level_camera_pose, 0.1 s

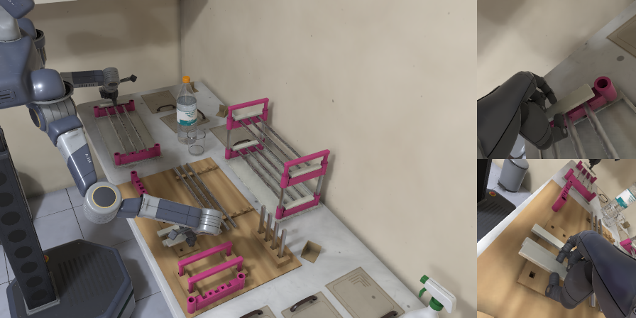R -111 1081 966, -5 100 9, -50 -10 86, 8, tips 18 30 107, 18 63 108, 6 44 63, -10 41 57, -22 41 52. L -539 1063 1786, -2 100 4, 44 5 -89, 9, tips 17 -30 107, 18 -63 108, 6 -45 63, -10 -43 56, -22 -42 51. Base. Camera 1868, 4 61 79, 100 -6 0
R472770491495600509450490586008t500500500i500500500m500500500r500500500l500500500 L365766696498600504544505411009t500500500i500500500m500500500r500500500l500500500 B500500500

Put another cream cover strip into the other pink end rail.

R467766501495599509451490586000t500504498i501496498m500501499 L365766697498600504544505410000t500496498i501505498l501500500
